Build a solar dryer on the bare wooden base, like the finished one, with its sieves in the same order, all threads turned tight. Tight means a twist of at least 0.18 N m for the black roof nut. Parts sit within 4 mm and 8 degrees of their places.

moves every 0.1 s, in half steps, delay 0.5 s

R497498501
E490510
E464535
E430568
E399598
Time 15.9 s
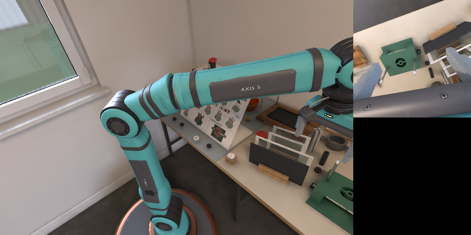C537 R584609341500600500448500586110

E385613
E391607
E417581
hold
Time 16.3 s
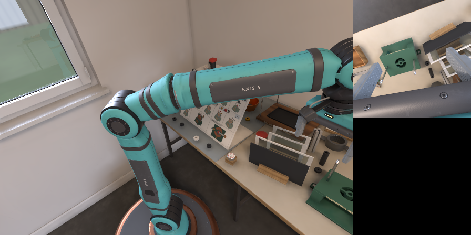C537 R584609341500600500448500586110

hold
hold
hold
hold
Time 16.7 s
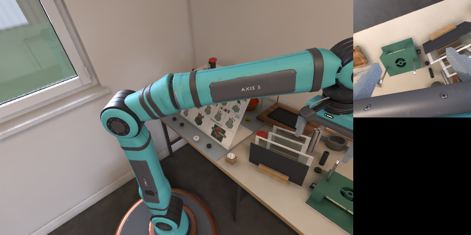C537 R584609341500600500448500586110

hold
hold
R501502510
R508508526
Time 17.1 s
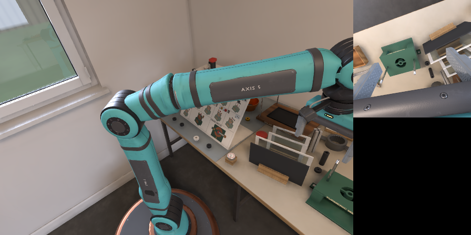C537 R584609341500600500448500586110

R520518552
R532528575
R543540598
R550546614
R554550624
R556550627
R555552629
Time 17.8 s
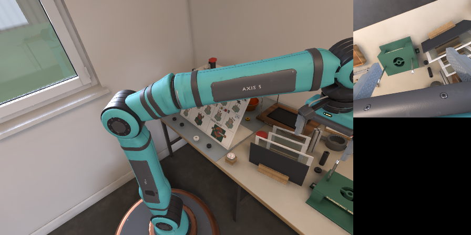C537 R586611346500600500448500586110

R557552630
R558552628
R556550625
R551544613501496498500
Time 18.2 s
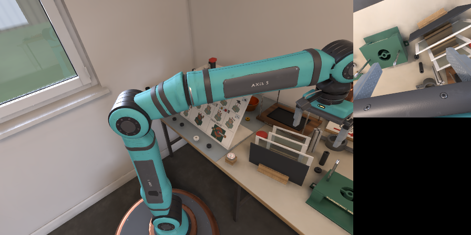C537 R595620366500600499448500586110

R542540600501488498500
R540536592501470498500
R539536591503452499500
R543538596503432500500
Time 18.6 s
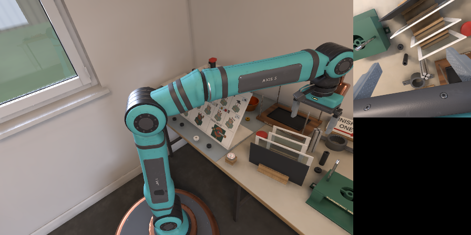C537 R606630388500600499448500586110

R545540600502420501500
R544540600500412500500
R545538597500408500500
R541538596502406499500
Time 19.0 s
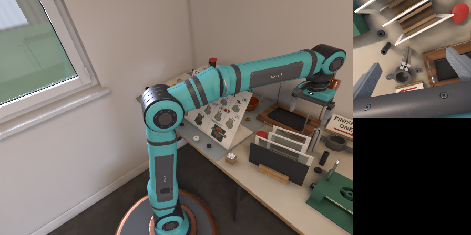C537 R614637406500600499440501580110

R542538595502406499460
R544540597502406500460
R543540597500410500460
R543544595500416500460
